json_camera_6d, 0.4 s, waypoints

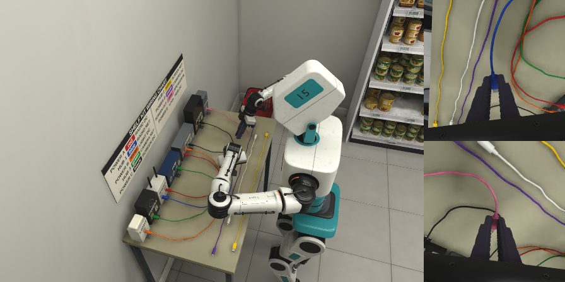R 148 -31 1894, -30 71 64, 20 70 -69, 11. L 93 141 1700, -1 39 92, -98 18 -8, 14. Base. Camera 1431, -6 -69 -72
{"right": {"position": [0.148, -0.031, 1.894], "rotation": [0.934, 0.079, 0.347, 0.196, 0.699, -0.688], "gripper": 0.011}, "left": {"position": [0.093, 0.141, 1.700], "rotation": [0.194, 0.904, -0.380, -0.981, 0.176, -0.081], "gripper": 0.014}, "base": [0.000, 0.000, 0.000]}

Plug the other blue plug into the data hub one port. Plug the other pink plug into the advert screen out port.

{"right": {"position": [0.152, -0.097, 1.922], "rotation": [0.953, 0.184, 0.240, 0.036, 0.720, -0.694], "gripper": 0.000}, "left": {"position": [0.039, 0.157, 1.684], "rotation": [0.466, 0.821, -0.329, -0.878, 0.384, -0.285], "gripper": 0.000}, "base": [0.000, 0.000, 0.000]}
